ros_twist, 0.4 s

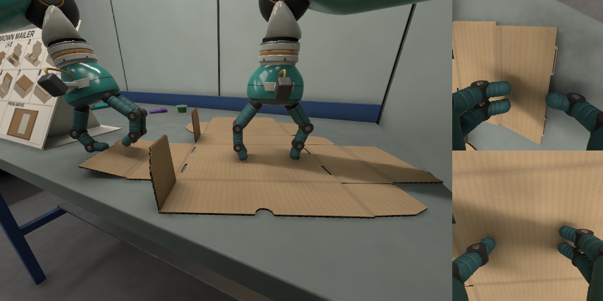R 523 -53 18, 1 1 -100, -2 100 1, 79, tips 0 -50 145, 12 46 146, -12 46 146. L 512 228 22, -4 -28 -96, -5 96 -28, 38, tips 0 29 130, 12 -26 130, -12 -27 131. Base. Head 4 22. Camera 195 6 151, 92 6 -38, 6 -100 0

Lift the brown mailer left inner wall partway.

right_twist: {linear: {x: 0.000, y: 0.000, z: 0.000}, angular: {x: 0.00, y: 0.00, z: 0.00}}
right_gripper: {position: 0.078}
right_thumb: {thumb_x: 0.000, thumb_y: 0.000, thumb_z: 0.000}
right_index: {index_x: 0.000, index_y: 0.000, index_z: 0.000}
right_middle: {middle_x: 0.000, middle_y: 0.000, middle_z: 0.000}
left_twist: {linear: {x: 0.001, y: -0.030, z: 0.075}, angular: {x: -0.44, y: -0.01, z: 0.03}}
left_gripper: {position: 0.036}
left_thumb: {thumb_x: 0.000, thumb_y: 0.000, thumb_z: 0.000}
left_index: {index_x: 0.000, index_y: 0.000, index_z: 0.000}
left_middle: {middle_x: 0.000, middle_y: 0.000, middle_z: 0.000}
cmd_vel: {linear: {x: 0.000, y: 0.000}, angular: {z: 0.000}}
head: {pan: 0.00, tilt: 0.00}
